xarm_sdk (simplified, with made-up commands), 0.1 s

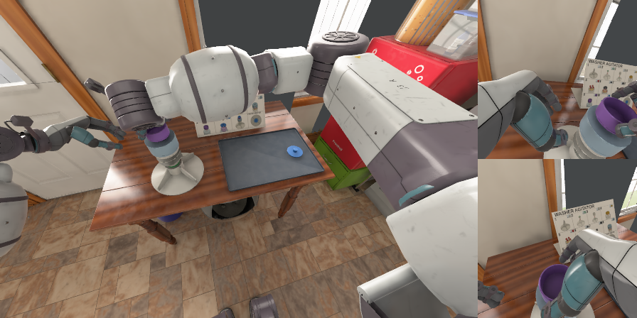R 711 127 1041, 34 44 -83, 76 -65 -4, 65, tips 21 0 153, 21 115 154, 9 54 92. L 725 269 1001, 1 -70 -71, -100 -1 0, 40, tips 21 -28 153, 30 -88 154, 6 -88 154. Base. Head -17 51. Camera 202 -23 1404, 60 -19 -78, -30 -95 0
right.set_servo_cartesian([711.1, 127.3, 1041.0, -177.5, -34.0, 48.1])
right.set_gripper_position(461)
right.move_thumb(20.9, -0.2, 152.8)
right.move_index(21.3, 115.3, 154.5)
right.move_middle(8.8, 54.1, 92.5)
left.set_servo_cartesian([724.7, 268.8, 1001.3, 179.8, -44.8, -89.3])
left.set_gripper_position(287)
left.move_thumb(21.2, -27.6, 152.8)
left.move_index(29.6, -88.2, 154.3)
left.move_middle(5.7, -88.2, 154.3)
base.move(0.0, 0.0, 0.0)
head.move(-17.4, 51.3)

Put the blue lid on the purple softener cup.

right.set_servo_cartesian([710.7, 126.9, 1055.4, -177.3, -33.9, 48.1])
right.set_gripper_position(460)
right.move_thumb(21.0, -0.1, 152.9)
right.move_index(21.3, 115.5, 154.5)
right.move_middle(8.8, 54.6, 91.7)
left.set_servo_cartesian([724.5, 268.9, 1001.4, 179.9, -44.8, -89.4])
left.set_gripper_position(288)
left.move_thumb(21.1, -27.7, 152.8)
left.move_index(29.6, -87.9, 154.1)
left.move_middle(5.7, -88.2, 154.1)
